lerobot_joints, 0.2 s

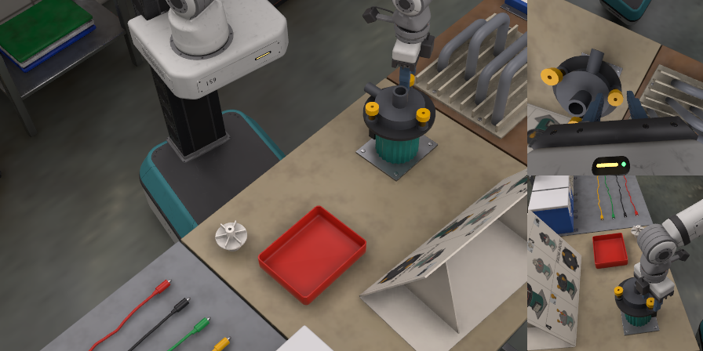R joints -22 31 82 0 68 166, 609 224 169, 0 -1 -100, -60 80 0, 42. Torso joints 462. Camera 1514 -575 1368, -56 27 -78, 53 84 -9
{"j1.pos": -22.3, "j2.pos": 30.7, "j3.pos": 81.5, "j4.pos": -0.3, "j5.pos": 68.0, "j6.pos": 165.6, "grip.pos": 38, "t1.pos": 461.7}

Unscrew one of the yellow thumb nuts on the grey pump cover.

{"j1.pos": -22.3, "j2.pos": 30.7, "j3.pos": 81.5, "j4.pos": -0.3, "j5.pos": 68.0, "j6.pos": 165.6, "grip.pos": 15, "t1.pos": 461.7}
